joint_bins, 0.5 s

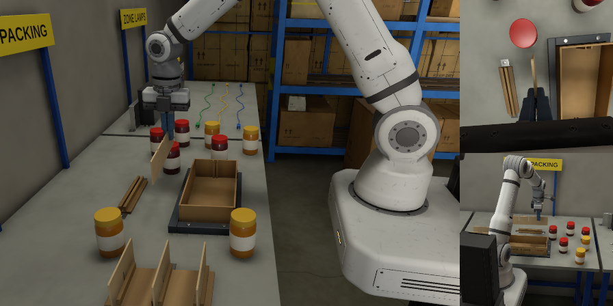R joints 10 29 100 -1 50 -106, 594 -95 158, 1 -2 -100, -99 -12 -1, 2. Torso joints 503. Base. Camera 313 702 479, 13 -90 -41, -99 -16 2

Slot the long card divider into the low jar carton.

140 95 197 123 91 121 0 128 128 128 128
